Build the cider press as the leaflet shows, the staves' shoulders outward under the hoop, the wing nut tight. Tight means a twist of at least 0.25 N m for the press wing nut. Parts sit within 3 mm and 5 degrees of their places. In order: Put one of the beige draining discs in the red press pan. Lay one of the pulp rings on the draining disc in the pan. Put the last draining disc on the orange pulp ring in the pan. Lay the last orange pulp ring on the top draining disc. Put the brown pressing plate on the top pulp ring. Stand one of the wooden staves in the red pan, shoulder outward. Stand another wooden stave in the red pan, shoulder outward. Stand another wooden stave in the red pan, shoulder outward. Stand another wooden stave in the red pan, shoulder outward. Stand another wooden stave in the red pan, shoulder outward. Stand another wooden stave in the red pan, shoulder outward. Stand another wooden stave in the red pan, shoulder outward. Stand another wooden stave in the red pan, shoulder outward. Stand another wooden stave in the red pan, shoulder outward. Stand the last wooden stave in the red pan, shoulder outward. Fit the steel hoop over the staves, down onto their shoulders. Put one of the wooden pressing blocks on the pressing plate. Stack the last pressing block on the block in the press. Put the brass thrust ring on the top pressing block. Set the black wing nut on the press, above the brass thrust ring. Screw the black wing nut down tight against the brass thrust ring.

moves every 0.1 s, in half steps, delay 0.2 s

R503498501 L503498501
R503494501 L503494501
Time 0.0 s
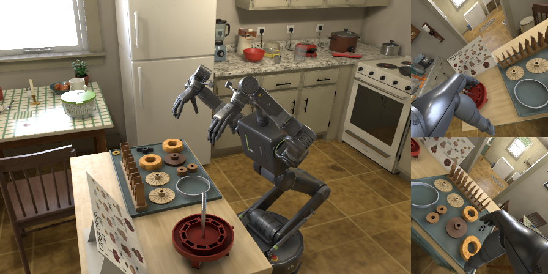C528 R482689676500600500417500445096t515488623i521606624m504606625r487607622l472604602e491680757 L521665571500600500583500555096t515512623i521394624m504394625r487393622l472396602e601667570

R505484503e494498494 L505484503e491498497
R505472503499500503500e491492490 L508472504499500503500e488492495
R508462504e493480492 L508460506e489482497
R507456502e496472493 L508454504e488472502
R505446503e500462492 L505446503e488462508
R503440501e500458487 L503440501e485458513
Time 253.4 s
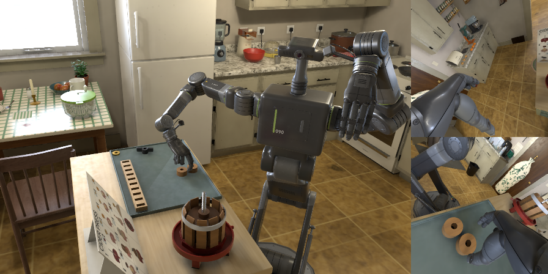C528 R478735626500600499577499436074t515502625i524591625m506591626r490540566l479539559e499654694 L597603468500600500541500591096t515512623i521394624m504394625r487393622l472396602e651615512

R501498497
hold
R502506499t500503500i500495500m500495500
R500524500503500501500
R500536500i500495500
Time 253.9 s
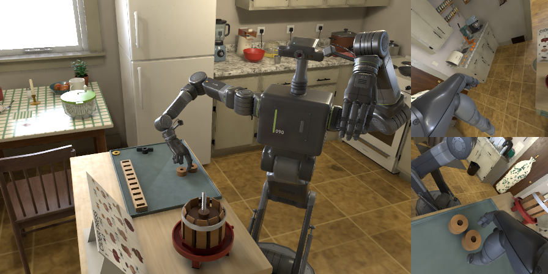C528 R478736626500600499577500436072t515503625i524590625m506590626r490540566l479539559e498654694 L597603467500600500541500591096t515512623i521394624m504394625r487393622l472396602e651615512

R499540498t500503500i500495500m500495500
R501530497t500503500i500495500m500495500
R501516497t500503500i500495500m500495500
Rt500503500i500495500m500495500
Rt500503500i500495500m500494500
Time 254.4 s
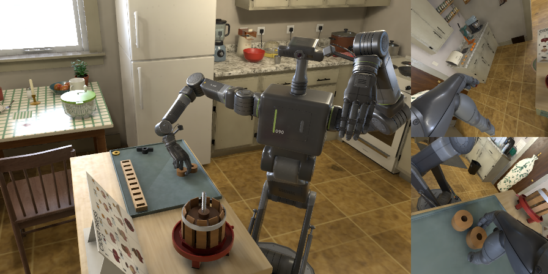C528 R478744626500600500577501436059t515507625i524582625m506582626r490540566l479539559e495655691 L597603467500600500541500591096t515512623i521394624m504394625r487393622l472396602e651615512

Rt500503500i500495500m500494500
Rt500504500i500495500m500494500
Rt500504500i500495500m500494500
R502498499t500504500i500495500m500494500
Rt500505499i500495500m500494499
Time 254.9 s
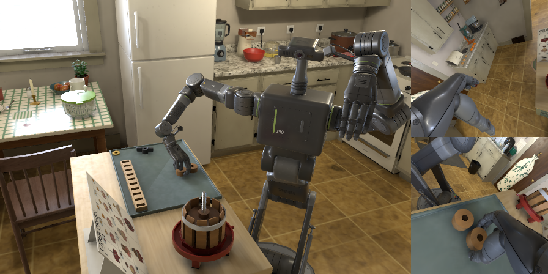C528 R478744626500600500577501436048t515512625i524575625m506575626r490540566l479539559e495655691 L597603467500600500541500591096t515512623i521394624m504394625r487393622l472396602e651615512

Rt500500499i500498500m500499499
Rt500508499i500498499m500496498r500500499
Rt501517498i499494498m500492497r500500497l500500498
Rt502525497i499491498m500489497
Rt501523496r500500497l501500497
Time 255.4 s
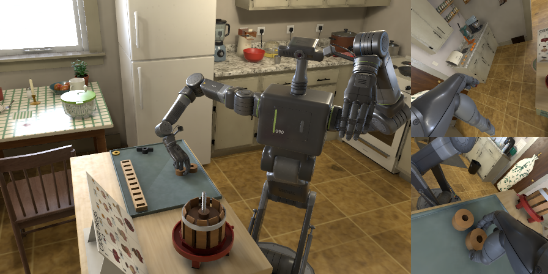C528 R478744626500600500577501436043t515513624i524572625m506571625r490540565l479539559e495655691 L597603467500600500541500591096t515512623i521394624m504394625r487393622l472396602e651615512

Rt501523496i499489498m499487496r500500497
R501498497r500500497l501501498
R501498496r500500497l500500498
hold
Rr500500497l500500498
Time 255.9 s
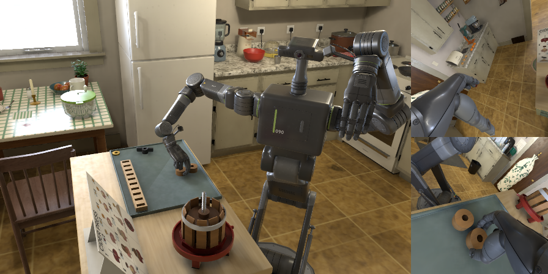C528 R478744626500600500577501436041t515515624i524571625m506571626r490540561l479540555e495655691 L597603467500600500541500591096t515512623i521394624m504394625r487393622l472396602e651615512

hold
hold
R505474490r500501498l500501498
R509450474
R516436443500498500500e491500490
R522438414500496500500
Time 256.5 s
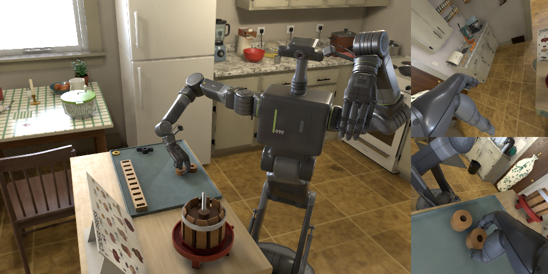C528 R478740624500600500577501436041t515515624i524571625m506571626r490541557l478541552e496655691 L597603467500600500541500591096t515512623i521394624m504394625r487393622l472396602e651615512

R525438392500494500500r500501499l500501499
R526440387
R528440387500496500500
R528440389500496500500r499502499
R528438389500494500500
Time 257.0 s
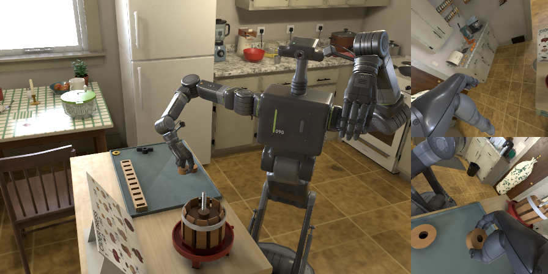C528 R483725601499600501579501439041t515515624i524571625m506571626r490541556l478542551e486655681 L597603467500600500541500591096t515512623i521394624m504394625r487393622l472396602e651615512

R528438389
R528438389498496501500
R527440389498496501500
R527440389498496501500
R527440389499496498500
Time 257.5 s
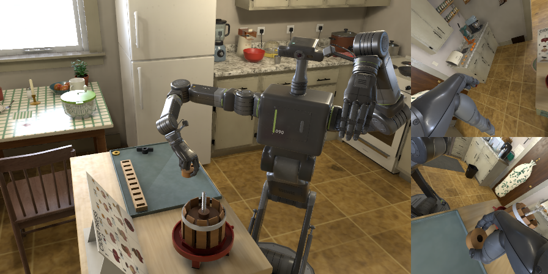C528 R489710571499600501582501443041t515515624i524571625m506571626r490543556l478542551e474654660 L597603467500600500541500591096t515512623i521394624m504394625r487393622l472396602e651615512

R529438391500496500500e476480388
R529438391500494500500e484474388 Le504498499
R529438391e494470387
R529440391498496501500e502472384
R529438391498496501500
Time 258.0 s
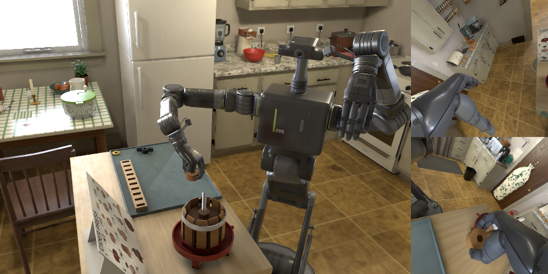C528 R495697546500600501584501446041t515515624i524571625m506571626r490543556l478542551e468650633 L597603467500600500541500591096t515512623i521394624m504394625r487393622l472396602e651615512

R530438392498496501500
R530440392498496501500
R529438391498496501500
R527440391500494500500e549466387
R527444397
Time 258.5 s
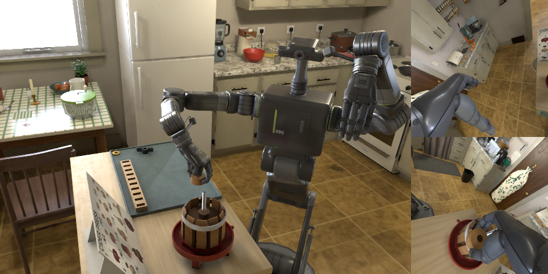C528 R500683520500600501586500448041t515515624i524571625m506571626r490543556l478542551e473643605 L597603467500600500541500591096t515512623i521394624m504394625r487393622l472396602e651615512

R522476422
R514508452498498501500
R506520479
hold
hold
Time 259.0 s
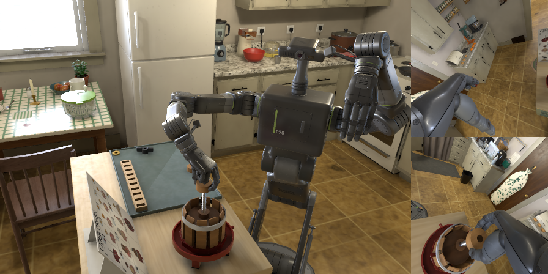C528 R505679502500600501587500451041t515515624i524571625m506571626r490543556l478542551e482641587 L597603467500600500541500591096t515512623i521394624m504394625r487393622l472396602e651615512

hold
hold
hold
Rt500522496i498489498m501487496
R501498504
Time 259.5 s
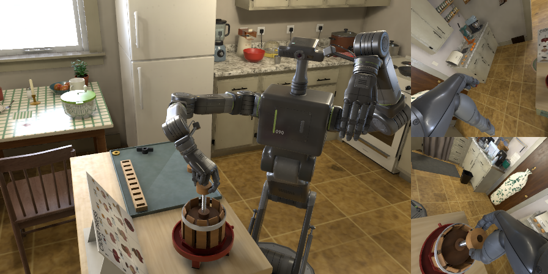C528 R504679502500600500587500451041t515515624i524571625m506571626r490543556l478542551e482641587 L597603467500600500541500591096t515512623i521394624m504394625r487393622l472396602e651615512

hold
hold
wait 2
R504498505
R506500506502500499500
R504506507
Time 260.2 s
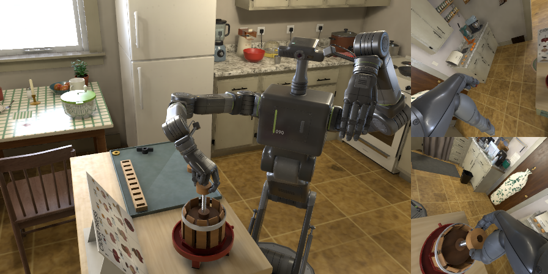C528 R504679502500600500587500451041t514514624i524571625m507572626r490543556l478542551e481641587 L597603467500600500541500591096t515512623i521394624m504394625r487393622l472396602e651615512

R503512503
R501516504
R503516501
R503516501
R503518501t502522496
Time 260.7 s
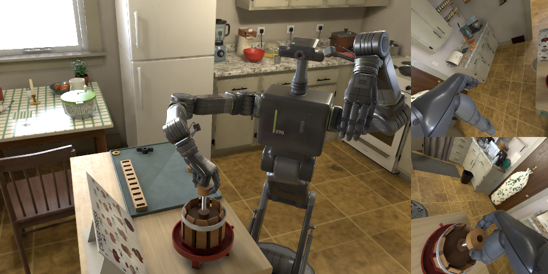C528 R505682503500600501587500451041t514514624i524571625m507572626r490543556l478542551e481642588 L597603467500600500541500591096t515512623i521394624m504394625r487393622l472396602e651615512

R503530503
R501542504
R501550502e498516501
R501550502e498516501
R503550501
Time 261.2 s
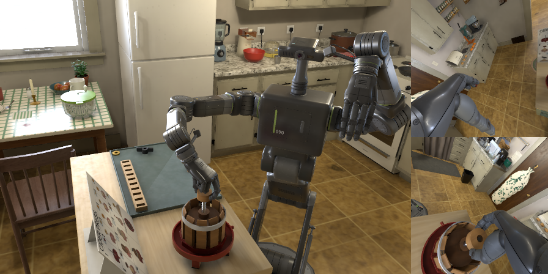C528 R505691503500600501587500451041t515514624i524571625m507571626r490543556l478542551e480646588 L597603467500600500541500591096t515512623i521394624m504394625r487393622l472396602e651615512

R501550504
R501536502
R501524502
hold
Rt503523496i498489497m499488496
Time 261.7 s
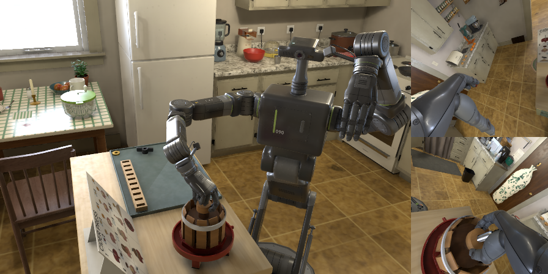C528 R505701503500600501587500451041t515514624i524571625m507571626r490543556l478542551e480651588 L597603467500600500541500591096t515512623i521394624m504394625r487393622l472396602e651615512

hold
hold
hold
R501500502t501517497i499492498m500491497
Rt500506499i500497499m500497499
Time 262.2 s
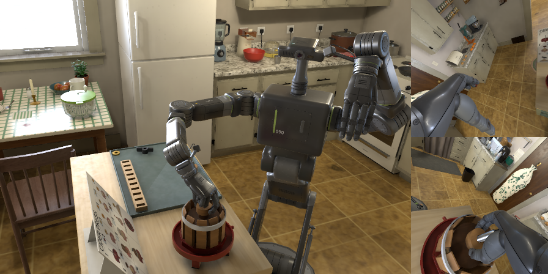C528 R505702503500600501587500451041t516514624i524571625m506571626r490543556l478542551e480651588 L597603467500600500541500591096t515512623i521394624m504394625r487393622l472396602e651615512

Rt500499500i500501500m500501500
Rt500499500m500502500
Rt500499500i500502500m500502500
Rt500498500i500503500m500502500
Rt500495500i500508500m500507500r500499501l500499501
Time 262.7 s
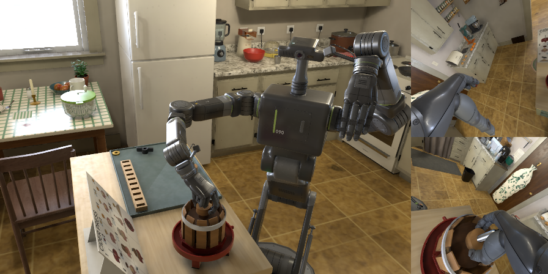C528 R505702503500600501587500451046t516512624i524572625m506573626r490543556l478542551e480651588 L597603467500600500541500591096t515512623i521394624m504394625r487393622l472396602e651615512

R503494501t500491500i500513500m500513500r500499502
R503472501t499489500i500516500m500516500r500498506l500499504
R503446503t499493500r500499504l501497505
R500426508t500498500r500497505l501499506
R499420517t500501500r500498504e497464511
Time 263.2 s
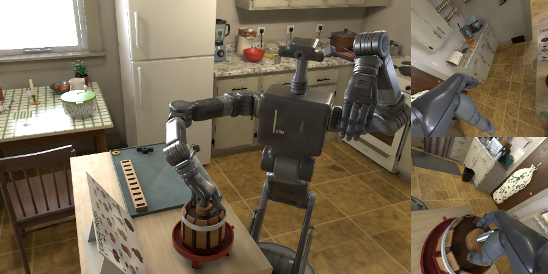C528 R505699503500600501587500451071t515502624i524588625m506588626r490541559l478540553e480649588 L597603467500600500541500591096t515512623i521394624m504394625r487393622l472396602e651615512

R497414539l500501503e488456529
R494418562
R490458589r500501501
R486504605r500501501
R486538611500500500500r500501501l501499501
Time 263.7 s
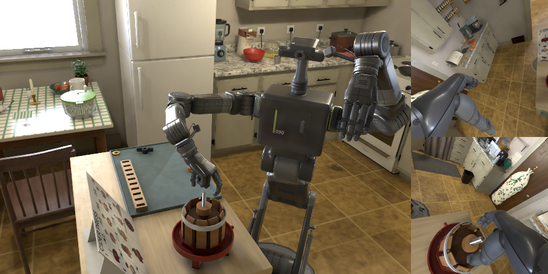C528 R504681511500600501587500451074t515502624i524591625m506591626r490539564l478540559e475641598 L597603467500600500541500591096t515512623i521394624m504394625r487393622l472396602e651615512

R487546613r500501501e468522608
R488550610
R488550610
R489550608
R488550610
